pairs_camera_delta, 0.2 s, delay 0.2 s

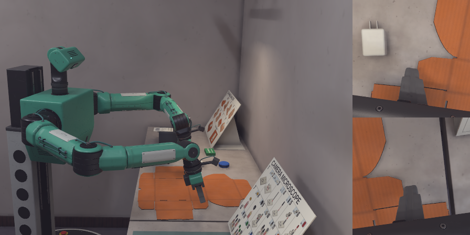R 101 316 1556, 27 93 26, 5 26 -97, 0. L 75 214 1941, 27 93 25, 5 25 -97, 0. Base. Camera 757, 2 -97 -26

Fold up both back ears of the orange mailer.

R: position x=-1 y=+38 z=+12 rotation rx=+0.0 ry=+0.0 rz=-0.1 | L: position x=+0 y=+36 z=+10 rotation rx=-0.1 ry=+0.0 rz=-0.1 | base forward=+0 left=+0 turn_left=+0.0
